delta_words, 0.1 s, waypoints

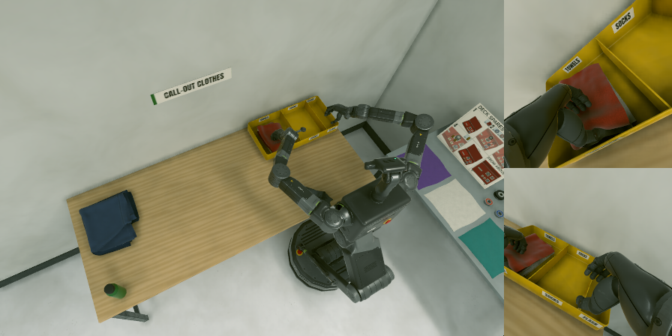R 527 1523 1153, -35 94 -3, -53 -17 83, 44, tips 15 17 124, 21 76 125, 4 76 126, -13 76 121, -27 78 109. L 243 1666 1070, 3 100 -7, 46 -7 -89, 46, tips 15 -16 124, 21 -77 125, 4 -77 126, -13 -77 122, -28 -80 109. Base. Camera 1736, 3 88 47, 100 -4 0

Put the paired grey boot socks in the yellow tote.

R right 0 tipaway 0t500500500i500499500m500500500r500500500l500500500 L right 2 up 13 near 3 tipaway 0 open 4t500501500i500499500m500499500r500499500l500499500 B500499500
